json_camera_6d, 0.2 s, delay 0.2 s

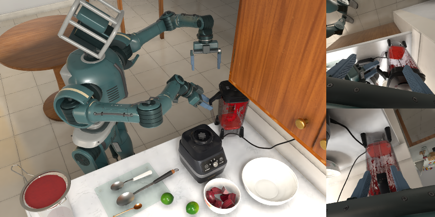R 211 -22 1477, 76 42 50, -12 -66 74, 47. L 203 -198 1502, 7 90 43, 100 -5 -5, 110. Base. Camera 1165, -3 -74 -67
{"right": {"position": [0.211, -0.022, 1.477], "rotation": [-0.643, 0.620, 0.449, -0.122, -0.662, 0.740], "gripper": 0.047}, "left": {"position": [0.203, -0.198, 1.502], "rotation": [0.025, -0.433, 0.901, 0.997, -0.053, -0.053], "gripper": 0.110}, "base": [0.000, 0.000, 0.000]}

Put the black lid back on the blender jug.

{"right": {"position": [0.183, -0.042, 1.409], "rotation": [-0.641, 0.621, 0.450, -0.122, -0.662, 0.740], "gripper": 0.097}, "left": {"position": [0.140, -0.158, 1.518], "rotation": [0.095, -0.263, 0.960, 0.995, 0.051, -0.084], "gripper": 0.110}, "base": [0.000, 0.000, 0.000]}
